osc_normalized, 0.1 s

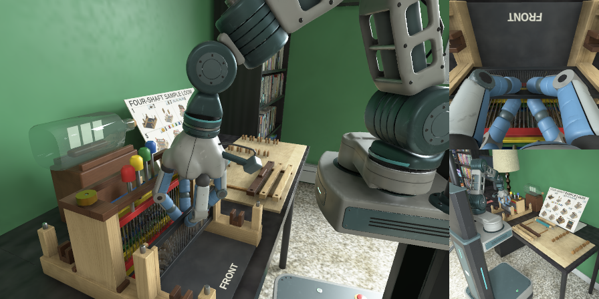R 428 299 121, 17 -2 -98, 80 59 13, 20, tips 0 -19 155, 19 0 156, 0 20 156, -20 0 156. Base. Camera 268 679 388, 23 -92 -33, -97 -25 2

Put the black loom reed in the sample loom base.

[0.000, 0.000, 0.000, 0.000, 0.000, 0.000, 0.57, 0.000, 0.000, 0.000, -0.001, 0.000, 0.008, 0.000, 0.003, 0.006, -0.003, 0.000, 0.006, 0.000, 0.000, 0.000]
